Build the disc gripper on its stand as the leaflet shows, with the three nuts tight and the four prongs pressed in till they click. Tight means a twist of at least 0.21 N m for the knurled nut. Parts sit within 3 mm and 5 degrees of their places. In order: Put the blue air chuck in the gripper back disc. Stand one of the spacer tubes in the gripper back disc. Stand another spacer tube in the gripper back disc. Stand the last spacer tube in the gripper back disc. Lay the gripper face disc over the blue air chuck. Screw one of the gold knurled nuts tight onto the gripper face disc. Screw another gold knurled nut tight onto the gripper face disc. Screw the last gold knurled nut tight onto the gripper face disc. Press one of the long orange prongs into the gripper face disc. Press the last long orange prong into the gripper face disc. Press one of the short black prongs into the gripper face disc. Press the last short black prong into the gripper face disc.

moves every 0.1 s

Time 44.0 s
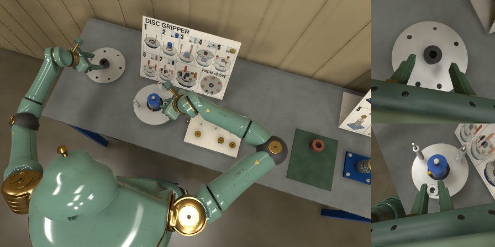C574 R481747339450581531554501584019e567696281 L399775403547580537561500421065e351735314

R500505499
R500505499
R500505499
hold
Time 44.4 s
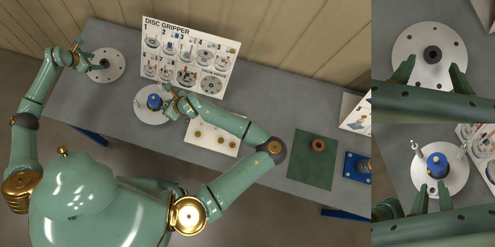C574 R481750339450581531554501584019e567697281 L399775403547580537561500421065e351735314

hold
hold
R500506500
R500515499
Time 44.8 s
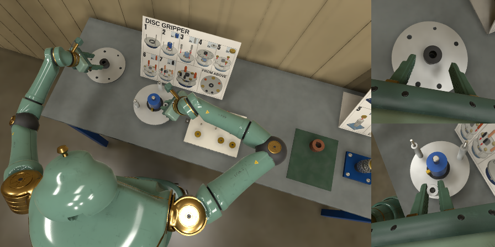C574 R481751339450581531554501584019e567698281 L399775403547580537561500421065e351735314

R500524499
R500530499
R500529499e498512502
R500525499e498509502
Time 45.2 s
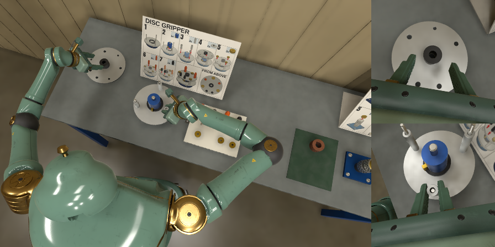C574 R481763339450581531554501584019e567703282 L399775403547580537561500421065e351735314

R500517499
R500511499500499500519
hold
R500503499
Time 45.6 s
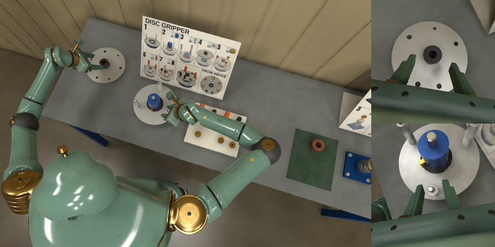C574 R481769339450581531553501585038e566705282 L399775402547580537561500421065e351735314

hold
hold
R500499499
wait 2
R500497499500497499503 L503505502
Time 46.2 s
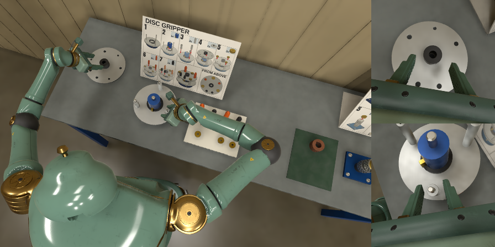C574 R481769339450581531553501585038e566706283 L399775403547580537561500421065e351735314

R501494499499493498506 L507512505
R503493498498489497500 L512519509
R506492498499485495500 L513523511
R511495498499482494500 L510521508
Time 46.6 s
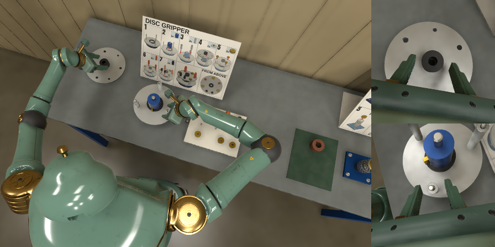C574 R482766339450584521539500592044e565702284 L403783406547580536561500421065e359736316

R514497498499482494500 L506515504
R515499498499482494500 L502507501
R516500498499482494500 L501501500500500500470
R517500498500482494500
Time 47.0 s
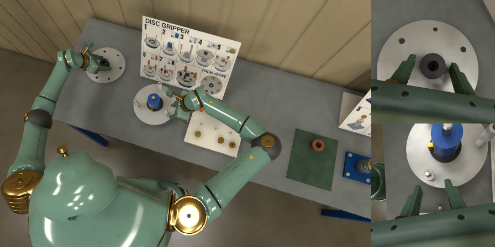C574 R489766338454588507512499599044e564699285 L405787407547580536561500421060e362737317

R518500499500482494500
R517501498500482494500
R517501498500482494500
R516501497501482494500
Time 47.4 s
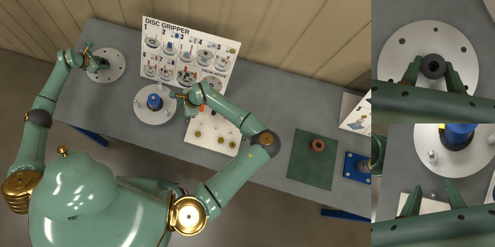C574 R496766337461592495484498599044e563697286 L405787407548580536561499421044e363737317

R515502495501482494500
R515503493502482494500
R514504491503482494500
R512504490503482495500
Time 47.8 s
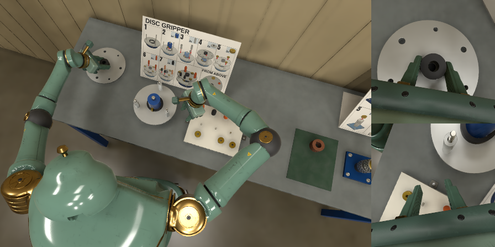C574 R503768334472595489458498591044e563694287 L405787407548580536561499421044e363737317

R511505489504482496500
R511506488504482496500
R510506488504482496500
R509506488505482496500
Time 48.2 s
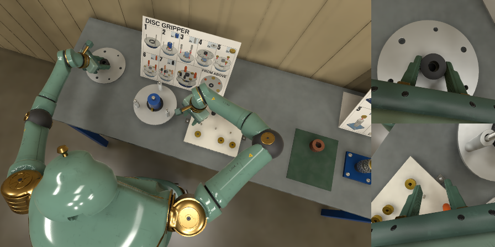C574 R507770329481598489434496575044e564693285 L405787407548580536561499421044e363737317

R510506488505482496500
R510506488504483496500
R510506488504483496500e502492496
R510506488505482496500e503494495
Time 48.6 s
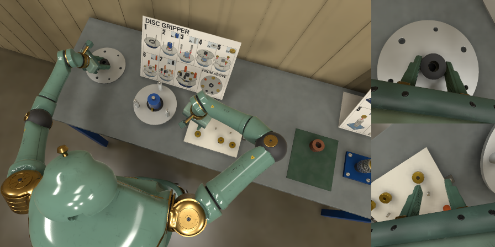C574 R512773324490599492416496554044e566691283 L405787407548580536561499421044e363737317

R509506488505482496500
R509506488504483496500
R509505489504484496500
R507504491503487497500
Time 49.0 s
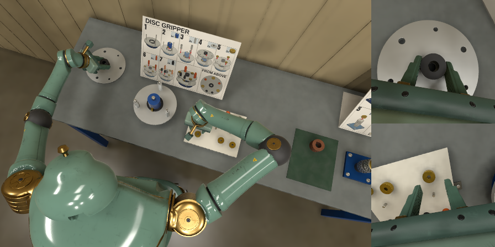C574 R516776319498600498405499530044e568690280 L405787407548580536561499421044e362737317

R504502494502491498500
R502501497e501503498
Re502504498
R500500499500500500500
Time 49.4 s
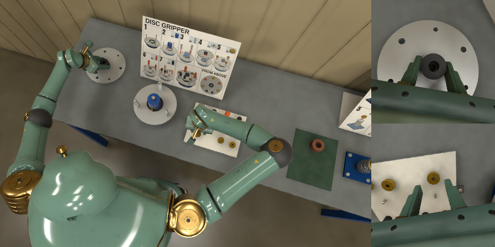C574 R517777318500600500403500522044e569691278 L405787407548580536561499421044e363736317

R500500499
L500498500
L502491498501499501500
L506482495501498501500
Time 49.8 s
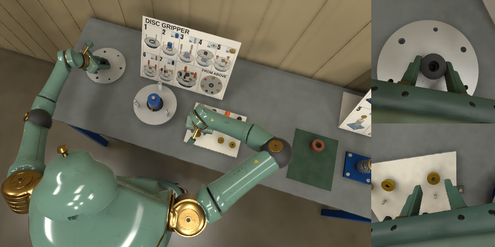C574 R517777318500600499402500522044e569691278 L405786407547581536562499421044e362737317

L517472486501496500500
L526465477501494499500
L531464473500494499500
L532465473500494499500e496501497
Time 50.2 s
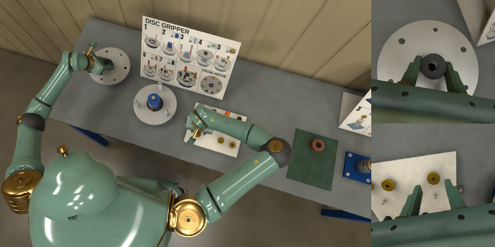C574 R517777318500600499402500522044e569691278 L415774399543581541568501427044e355738314

L532465474500493499500e500499500
L531464474500493499500e497488506
L531464473501493499500e495477511
L531466472501493499500e498471514
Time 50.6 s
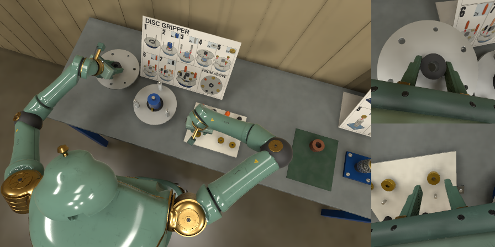C574 R517777318500600499402500522044e569691278 L428759387538581546577501436044e354733316

L533469472500493499500e504468515
L534473470500493499500e510466517
L536478469500493500500e515466517
L537484467500493500500e522467517
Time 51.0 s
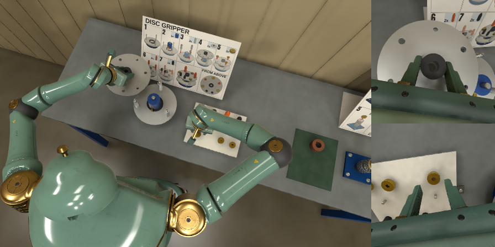C574 R517777318500600499402500522044e569691278 L443749374532581550584501445044e359719323

L538490467500492499500e528468515
L538497466500492499500e532470513
L538502466500493500500e538470511
L535506468500494500500e541472508
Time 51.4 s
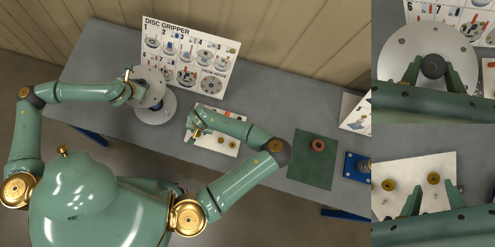C574 R517777318500600499402500522044e569691278 L460748359526581553590500456044e374706329

L527505476500495500500e534477504
L517502484500497500500e525484501
L508499491e513491500
Le503497500
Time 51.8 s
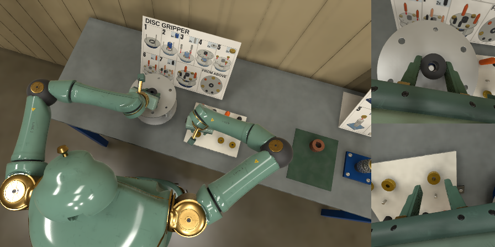C574 R517777318500600499402500522044e569691278 L469751352523581554592500461044e385699330

hold
L500497499
hold
hold
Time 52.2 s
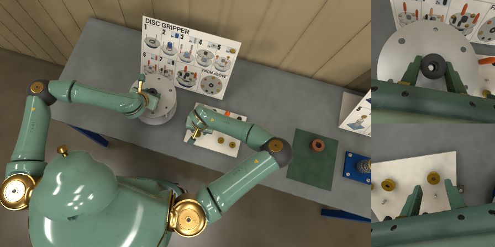C574 R517777318500600499402500522044e569691278 L469751352523581554592500461044e385699330

hold
L500497498
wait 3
L499499499501499500500
L498502498501498499500e501496500
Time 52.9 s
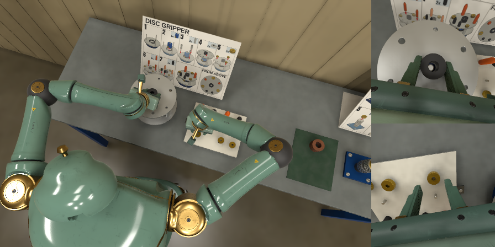C574 R517777318500600499402500522044e569691278 L469751351522581555592500462044e385699330

L499503498e501494500
L499502499500500500500e501494500
L499502499e502495500
L499502499e501495500
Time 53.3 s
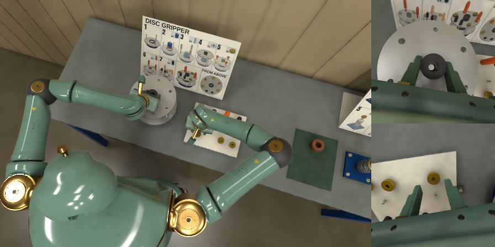C574 R517777318500600499402500522044e569691278 L469754351522581555593500462044e386697330

L499503499e501495500
L500503499e501496500
Le501497500
hold
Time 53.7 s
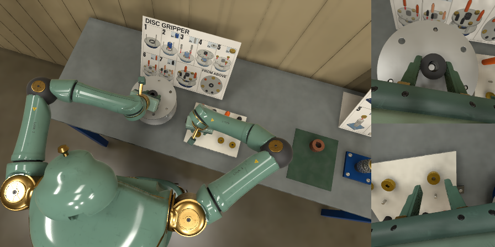C574 R517777318500600499402500522044e569691278 L469755352522581555593500462044e386696330

L499497498
hold
hold
L500502499e503499499
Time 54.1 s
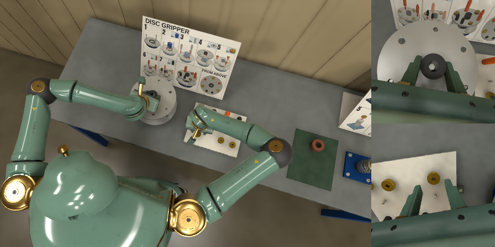C574 R517777318500600499402500522044e569691278 L469756351522581555593500462044e386696330

L500506499e504498499
L500507498e503498500
L499508499500500500522e503498500
hold
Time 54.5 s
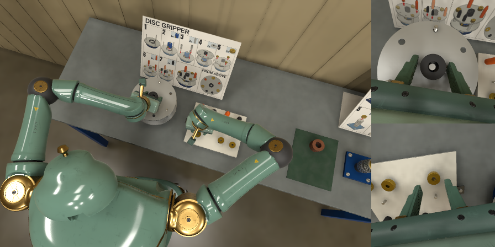C574 R517777318500600499402500522044e569691278 L469759352523580555593500462066e387695330

hold
hold
hold
hold
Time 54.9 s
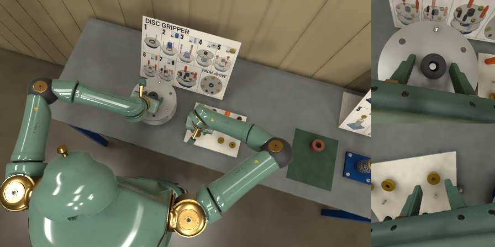C574 R517777318500600499402500522044e569691278 L469759351522581555593500462066e388695330

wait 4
L499500500
hold
hold
hold
